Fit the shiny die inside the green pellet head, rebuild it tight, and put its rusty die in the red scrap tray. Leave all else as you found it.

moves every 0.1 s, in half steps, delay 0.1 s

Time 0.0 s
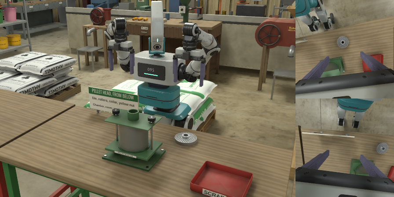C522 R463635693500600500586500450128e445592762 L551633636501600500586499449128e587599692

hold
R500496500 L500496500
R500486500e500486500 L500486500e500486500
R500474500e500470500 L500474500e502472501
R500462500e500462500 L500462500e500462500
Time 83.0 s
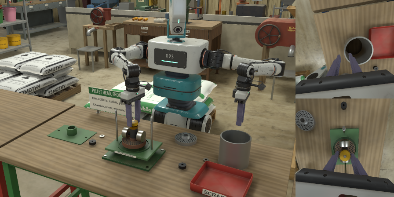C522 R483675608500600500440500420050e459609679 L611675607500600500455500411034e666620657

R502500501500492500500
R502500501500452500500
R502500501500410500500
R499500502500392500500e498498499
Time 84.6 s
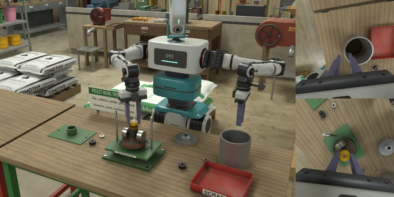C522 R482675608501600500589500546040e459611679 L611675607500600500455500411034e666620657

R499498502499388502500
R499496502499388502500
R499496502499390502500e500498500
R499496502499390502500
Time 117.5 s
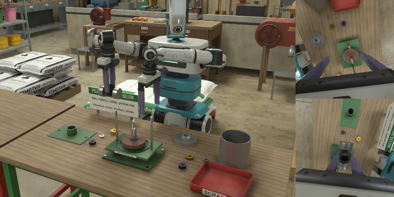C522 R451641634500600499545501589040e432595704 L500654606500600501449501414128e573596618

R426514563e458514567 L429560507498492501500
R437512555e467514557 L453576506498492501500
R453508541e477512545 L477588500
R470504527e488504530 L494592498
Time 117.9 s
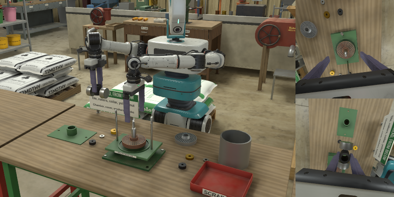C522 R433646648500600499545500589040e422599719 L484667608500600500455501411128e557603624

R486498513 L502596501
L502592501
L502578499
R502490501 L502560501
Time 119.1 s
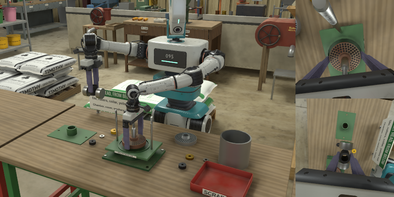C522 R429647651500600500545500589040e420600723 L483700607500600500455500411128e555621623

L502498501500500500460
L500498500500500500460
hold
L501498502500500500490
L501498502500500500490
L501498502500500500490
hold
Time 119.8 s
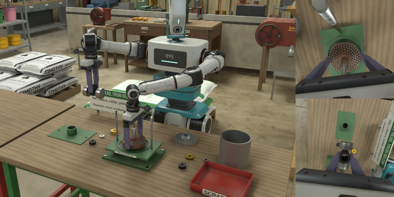C522 R429648651500600500545500589040e420600723 L483700607500600500455500411120e555621623

hold
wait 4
R504488501
hold
hold
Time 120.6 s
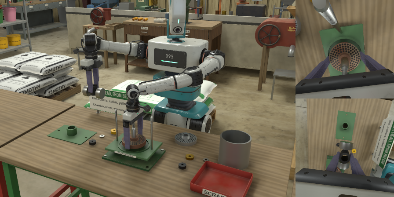C522 R429647651500600500545500589040e420600723 L483700607500600500455500411120e555621623

hold
L500490500
L500480500
R501490502 L498460499e501474498
L498440501e504466499
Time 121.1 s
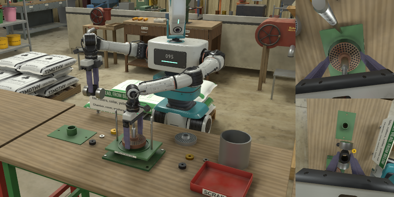C522 R429647651500600500545500589040e420600723 L483700607501600500455501411120e555621623

L499432502e502464499
L500418500e506456500
L500418500
L499430502
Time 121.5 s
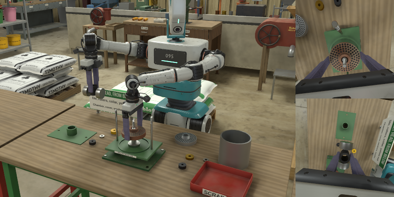C522 R429647651500600500545500589040e420600723 L483686607500600500455500411120e556613623

L499438502
L500436500
L504434501
L504434501
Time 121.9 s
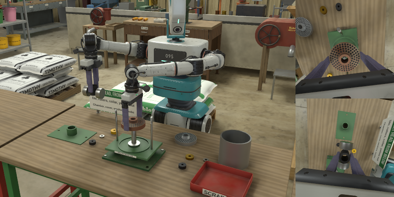C522 R429647651500600500545500589040e420600723 L482674607500600500455500411120e556608624

L506428500499496502500
L514422496499492502500e508462502
L526424489500492500500e516462500
L537432479500490500500e526468495
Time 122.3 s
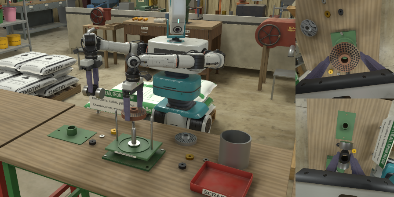C522 R429647651500600500545500589040e420600723 L484661606500600500458500409120e557601624

L554444469500488500500e544474485
L569456461500488500500e558478479
L581472454500486500500e571486476
L588484452500484500500e575494475
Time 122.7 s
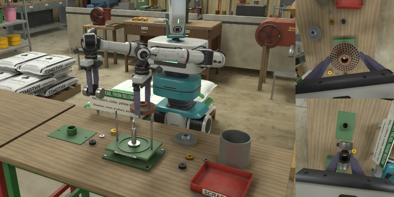C522 R429647651500600500545500589040e420600723 L497652598500600500467500406120e566596621

L591498451500484500500e577504476
L589504448500482500500e576506482
L589512450500482500500e570508486
L586518451498482499500e567512490
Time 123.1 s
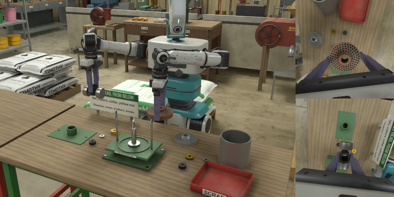C522 R429647651500600500545500589040e420600723 L517654587499600501480500402120e584597616

L586522451498482499500e563518491
L584524453500482500500e559516496
L584526453500482500500e554514499
L581530454501480498500e549518501
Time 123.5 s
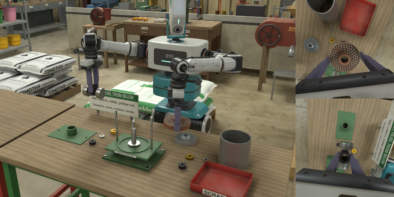C522 R429647651500600500545500589040e420600723 L535662576499600500493500400120e598601614

L581534454500480500500e544520500
L581536454498482499500e545518504
L581538456498482499500e537520502
L576540457500482500500e529524502
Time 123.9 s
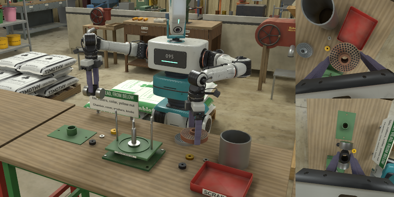C522 R429647651500600500545500589040e420600723 L553672565500600500508500400120e609606614

L574544458500484500500e524524503
L574548458498484499500e522520504
L571552462498484499500e516522502
L566554464500486500500e504524499
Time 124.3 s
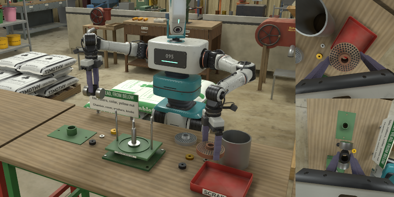C522 R429647651500600500545500589040e420600723 L570685555500600500521500402120e615612615

L556552470500488500500
L544550477498488499500
L525538486498492499500
L512524495498496499500
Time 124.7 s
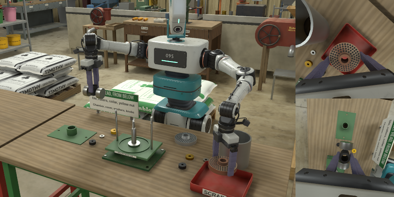C522 R429647651500600500545500589040e420600723 L581699548500600500530501405120e615618615

L502504501
L501492502
hold
hold
hold
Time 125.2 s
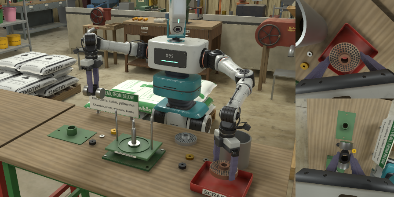C522 R429647651500600500545500589040e420600723 L582703548500600500531500405120e614621614

L501486502
L501484504
L501484504
hold
hold
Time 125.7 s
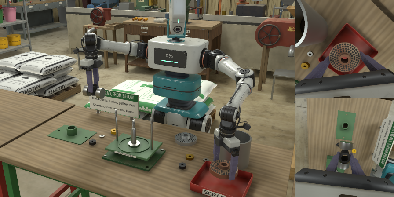C522 R429647651500600500545500589040e420600723 L582702548500600500531500405120e615621615

L498500508
L494516513
L497534512
L499540504
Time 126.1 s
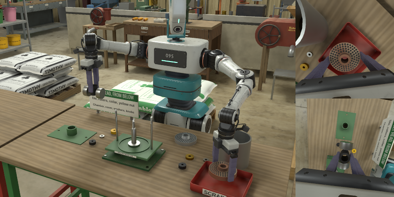C522 R429647651500600500545500589040e420600723 L581707550500600500531500405120e615622615

L501534502
L499522502500500500500
L499508502
L499502502
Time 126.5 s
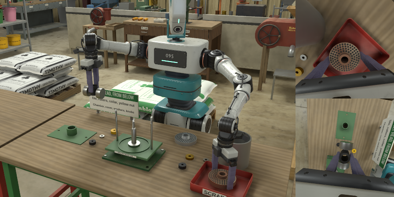C522 R429647651500600500545500589040e420600723 L581716550500600501531501405120e613627615

L502496501
L501502502500500500510
hold
hold
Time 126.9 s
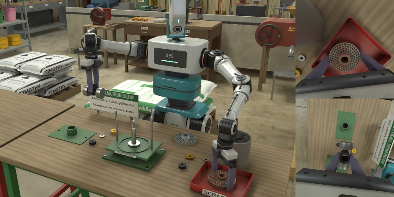C522 R429647651500600500545500589040e420600723 L581717549500600500531500405120e612628615

L501502504
hold
hold
hold
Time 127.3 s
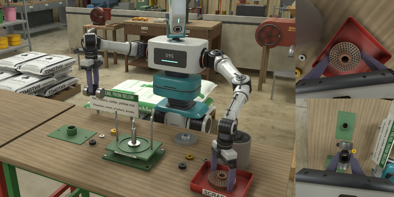C522 R429647651500600500545500589040e420600723 L581717550500600500531500405128e612628615

hold
hold
L502500501
L502502501
L502502501
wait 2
L502480501e506480500
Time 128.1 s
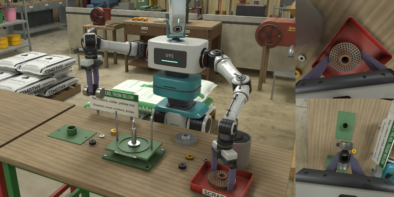C522 R429647651500600500545500589040e420600723 L581718550500600500531500405128e612628615

L502460501
L500446500
L501446504
L493458525500504500500
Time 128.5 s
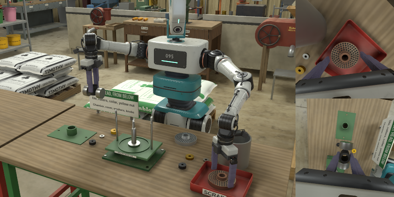C522 R429647651500600500545500589040e420600723 L581712550500600500531500405128e614624614

L485472552500510500500
L478482579500516500500
L473488598500518500500
L470494606502520501500
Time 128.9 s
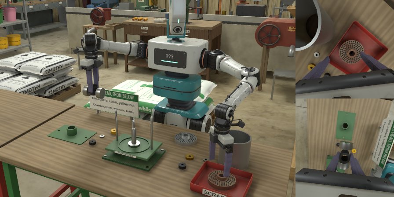C522 R429647651500600500545500589040e420600723 L578704560500600500524500403128e624619617

L470498606502524501500e539490517
L470500608502526501500e530492512
L468500607502526501500e522498512
L468500605502526501500e513500506
